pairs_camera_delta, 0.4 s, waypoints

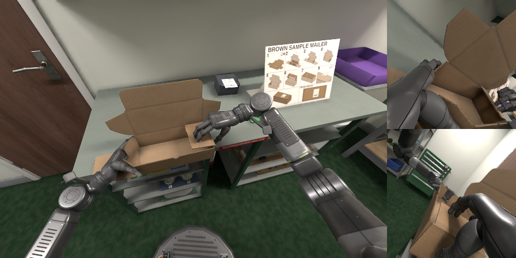R 49 39 551, -51 66 55, -82 -18 -54, 74, tips 15 -2 124, 24 85 125, 6 88 126, -10 40 66, -22 39 60. L -190 93 538, 97 -16 19, 24 74 -63, 96, tips 20 35 110, 19 -132 106, 4 -131 108, -13 -131 105, -31 -125 84. Base. Head 3 45. Camera 1358, 0 -66 -75

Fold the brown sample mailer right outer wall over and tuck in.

R: position x=+1 y=+7 z=+9 rotation rx=+3.6 ry=+10.3 rz=-9.2 grip=-12 thumb thumb_x=+0 thumb_y=+8 thumb_z=+1 index index_x=+0 index_y=-5 index_z=+0 middle middle_x=+0 middle_y=-5 middle_z=-1 ring ring_x=+0 ring_y=+0 ring_z=-1 little little_x=+1 little_y=+0 little_z=-2 | L: position x=+0 y=+4 z=+5 rotation rx=-0.8 ry=+1.8 rz=-1.8 thumb thumb_x=+0 thumb_y=-1 thumb_z=+1 index index_x=+1 index_y=+5 index_z=+3 middle middle_x=+0 middle_y=+0 middle_z=+0 ring ring_x=+0 ring_y=+0 ring_z=+0 little little_x=-1 little_y=-1 little_z=-1 | base forward=+0 left=+0 turn_left=+0.0
